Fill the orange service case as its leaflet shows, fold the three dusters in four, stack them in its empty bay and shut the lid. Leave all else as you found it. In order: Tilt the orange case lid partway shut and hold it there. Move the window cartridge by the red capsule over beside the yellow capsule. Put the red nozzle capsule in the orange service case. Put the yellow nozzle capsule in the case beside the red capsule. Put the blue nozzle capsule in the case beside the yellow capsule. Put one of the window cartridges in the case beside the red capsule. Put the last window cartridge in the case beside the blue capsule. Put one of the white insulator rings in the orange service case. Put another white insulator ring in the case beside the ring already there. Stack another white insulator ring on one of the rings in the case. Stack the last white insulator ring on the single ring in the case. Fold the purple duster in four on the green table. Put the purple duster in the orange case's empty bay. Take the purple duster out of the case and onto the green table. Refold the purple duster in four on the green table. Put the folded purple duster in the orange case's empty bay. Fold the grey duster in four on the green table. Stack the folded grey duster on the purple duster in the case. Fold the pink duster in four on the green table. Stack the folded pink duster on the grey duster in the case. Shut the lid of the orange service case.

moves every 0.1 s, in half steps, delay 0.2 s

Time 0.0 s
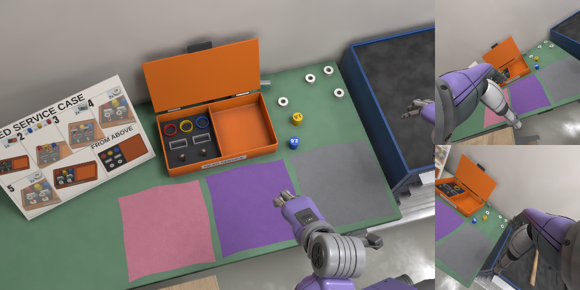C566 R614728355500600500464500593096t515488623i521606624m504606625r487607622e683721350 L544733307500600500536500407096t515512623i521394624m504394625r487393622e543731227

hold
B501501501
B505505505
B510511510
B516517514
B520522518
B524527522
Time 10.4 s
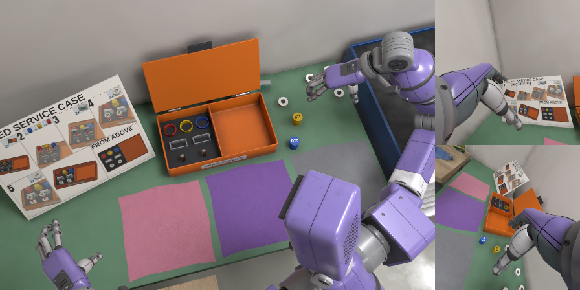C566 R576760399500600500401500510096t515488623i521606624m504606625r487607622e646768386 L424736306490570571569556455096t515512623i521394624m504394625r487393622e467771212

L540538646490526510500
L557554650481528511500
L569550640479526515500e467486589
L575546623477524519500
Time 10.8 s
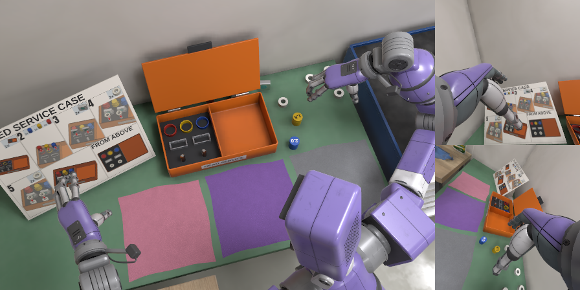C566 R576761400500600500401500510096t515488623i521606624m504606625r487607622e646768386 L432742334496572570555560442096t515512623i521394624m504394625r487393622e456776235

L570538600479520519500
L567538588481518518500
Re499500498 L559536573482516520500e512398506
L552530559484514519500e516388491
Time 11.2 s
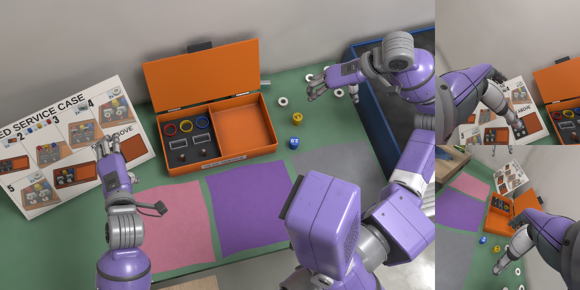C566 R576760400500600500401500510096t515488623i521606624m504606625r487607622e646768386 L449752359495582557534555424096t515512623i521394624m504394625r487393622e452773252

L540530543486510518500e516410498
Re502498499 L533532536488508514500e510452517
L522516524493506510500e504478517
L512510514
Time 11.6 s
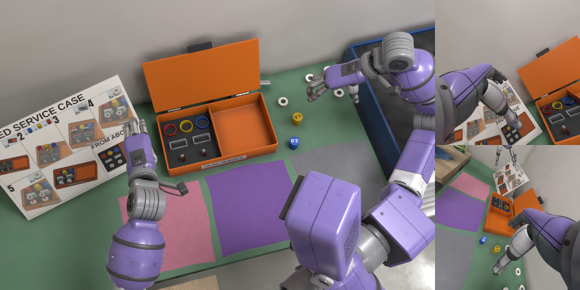C566 R577761399500600500401500510096t515488623i521606624m504606625r487607622e645769386 L456757367489586550523551417096t515512623i521394624m504394625r487393622e455757254

hold
L501502502500500500500
R500500500 L500500500
hold
Lt500499500i500501500m500502500r500502500
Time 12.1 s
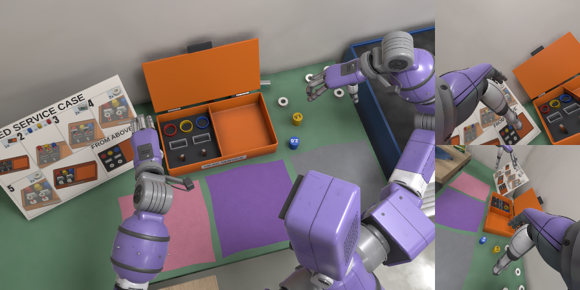C566 R576760399500600500401500510096t515488623i521606624m504606625r487607622e646768386 L458758369488586549521550416096t515512623i521394624m504394625r487393622e455755256

L503498510t500493501i500507501m500507500r500507500
L504496527t500489501i500512501m500512500r500512500
L507494537t500485501i500514501m500512500r500512500
L508494539t500487500i500512500m500512500r500512500
L507494537t500488500i500511500m500512500r500512500
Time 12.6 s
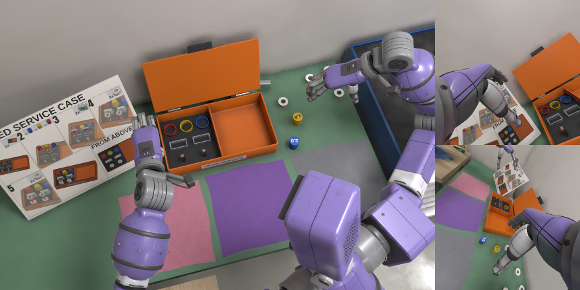C566 R576760399500600500401500510096t515488623i521606624m504606625r487607622e646768386 L459757372488587549521550416084t515503624i521404625m504403625r488403622e455754260

L507494537503500500500t500487500i500511500m500512500r500512500
L507494537t500487500i500512500m500512500r500512500
L508494536t500489500i500512500m500512500r500512500
L508494539t500491500i500511500m500512500r500512500e509488533
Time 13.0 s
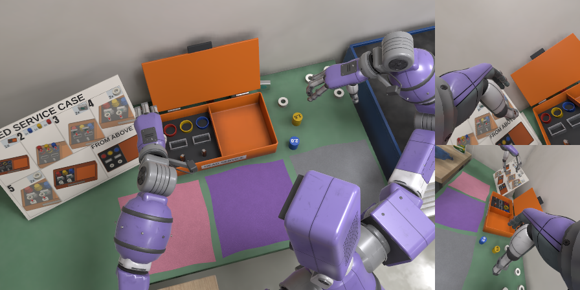C566 R576760399500600500401500510096t515488623i521606624m504606625r487607622e646768386 L460756380488586549521551416054t515487624i521419626m504418625r488418622e456753268

L508494539t500493500i500506500m500505500r500505500e510488535
L507494537503500500500t500498500i500503500m500504500r500504500e509490530
L507494537t500501500i500502500m500501500
L507494534t500495499i500505499m500504499
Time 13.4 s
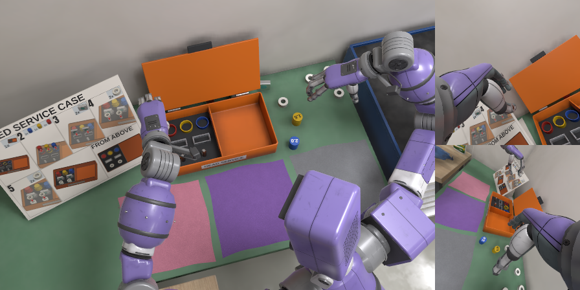C566 R576760399500600500401500510096t515488623i521606624m504606625r487607622e646768386 L462755388488586550521551417031t515476624i521431626m504430625r488429622e458751275

L508494536501500502500t500499500i500501500m500501500
L507494537t500493499i500503499m500502500
L508494539t500501500i500498500m500499500
L507494537i500498500
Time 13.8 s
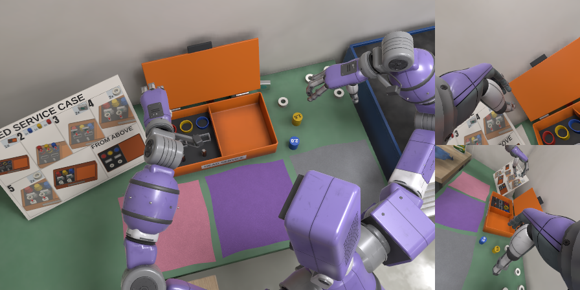C566 R576760399500600500401500510096t515488623i521606624m504606625r487607622e646768386 L463754396488585550520552417026t515474624i521434625m504432625r488431622e460749282

L508494539503500500500m500499500
L507496537
L507496537
L507494537
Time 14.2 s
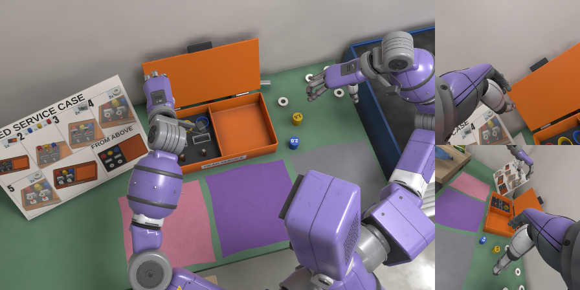C566 R576760399500600500401500510096t515488623i521606624m504606625r487607622e646768386 L465752404487585551520553417028t515475624i521432625m504431625r488431622e464749290

L507494537
L507494537503500500500
L508494536
L508494536
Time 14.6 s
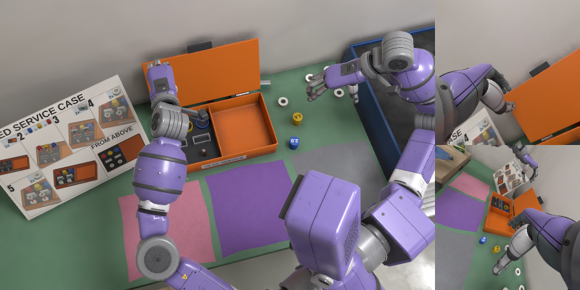C566 R576760399500600500401500510096t515488623i521606624m504606625r487607622e646768386 L466751412487585551520553418028t515475624i521432625m504431625r488431622e468748298

L507494537
L507494537
L507494537503500500500
L506496525
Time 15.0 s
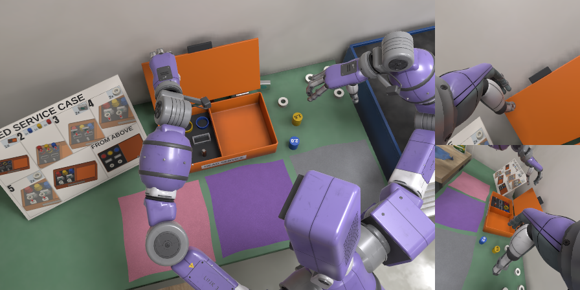C566 R576760399500600500401500510096t515488623i521606624m504606625r487607622e646768386 L468750420488585552520553418028t515475624i521432625m504431625r488431622e474748305

hold
hold
hold
L497508510501500502500t500502500i500497500m500498500r500497500
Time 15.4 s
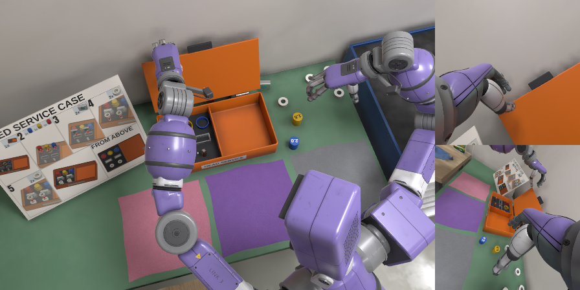C566 R576760399500600500401500510096t515488623i521606624m504606625r487607622e646768386 L469749424487584553520554419028t515475624i521432625m504431625r488431622e476748308

L495516521504500502500t500504500i500495500m500496500r500495500
L495520523506500501500r500496500e506510513
L495520523506498501500e508508511
L495518521506498501500
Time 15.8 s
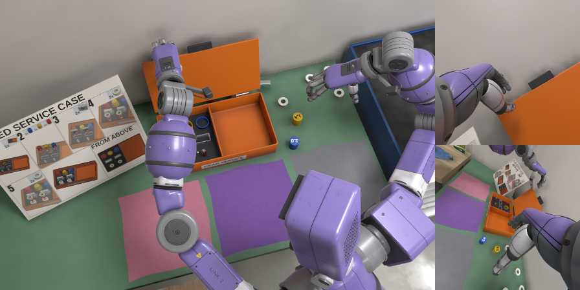C566 R576760399500600500401500510096t515488623i521606624m504606625r487607622e646768386 L468751427487583554519556419034t515477624i521428625m504429625r488428622e477750310

L498520521504500502500
L495524513
L497526507
L500516500
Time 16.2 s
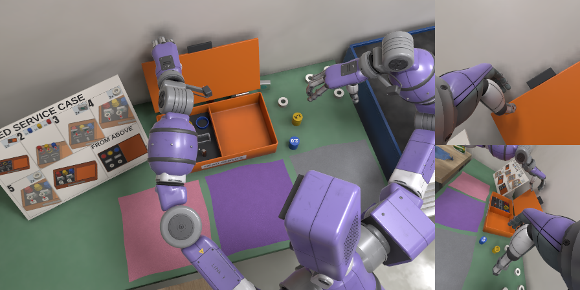C566 R576760399500600500401500510096t515488623i521606624m504606625r487607622e646768386 L467756431486581557519558421036t515479624i521427625m504427625r488427622e479753313

hold
hold
hold
L498510501
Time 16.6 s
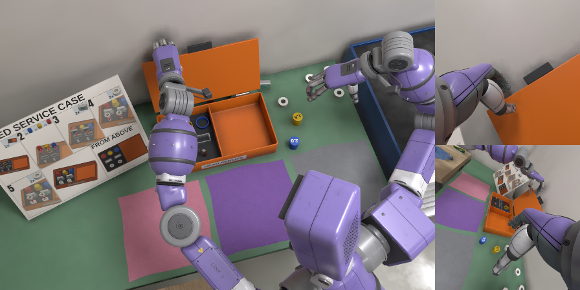C566 R576760399500600500401500510096t515488623i521606624m504606625r487607622e646768386 L467758431486581557519559421036t515479624i521427625m504427625r488427622e478754313

L498518501
L500524500
L500522500
L500524500
L501522502
